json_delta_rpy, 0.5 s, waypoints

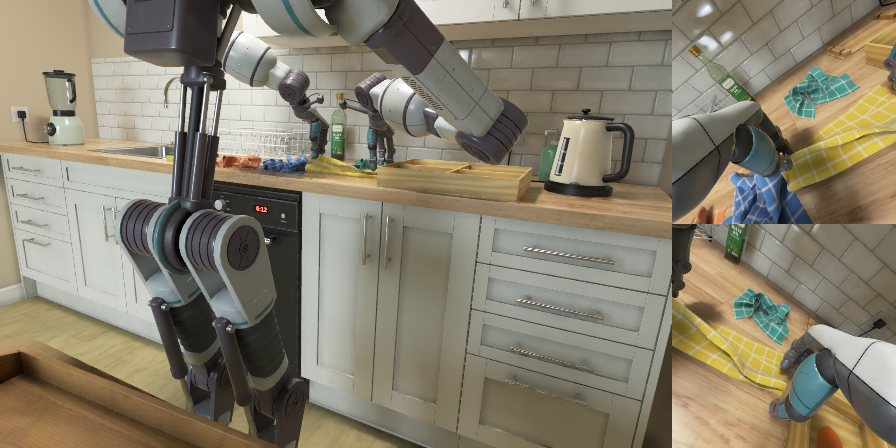R 674 -64 963, 0 -1 -100, 100 -1 0, 58, tips 22 19 153, 30 98 155, 6 97 154. L 696 185 980, 1 1 -100, -100 0 -1, 0, tips 22 -50 154, 31 -67 156, 7 -62 155. Base. Camera -654 -606 1128, 86 45 -25, 47 -88 3

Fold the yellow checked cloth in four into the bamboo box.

{"right": {"position": {"x": 0.1, "y": 0.2, "z": 0.2}, "thumb": {"thumb_x": -0.1, "thumb_y": -0.7, "thumb_z": 0.3}, "index": {"index_x": 0.0, "index_y": 0.4, "index_z": 0.0}, "middle": {"middle_x": 0.0, "middle_y": -0.1, "middle_z": 0.0}}, "left": {"position": {"x": 0.6, "y": -0.3, "z": 4.4}, "rotation": {"roll": 0.0, "pitch": 0.1, "yaw": 0.0}, "thumb": {"thumb_x": 3.2, "thumb_y": -32.2, "thumb_z": -13.5}, "index": {"index_x": -2.4, "index_y": 22.2, "index_z": -9.6}, "middle": {"middle_x": 0.3, "middle_y": 9.5, "middle_z": -4.9}}, "base": {"forward": 0.0, "left": 0.1, "turn_left": 0.0}}
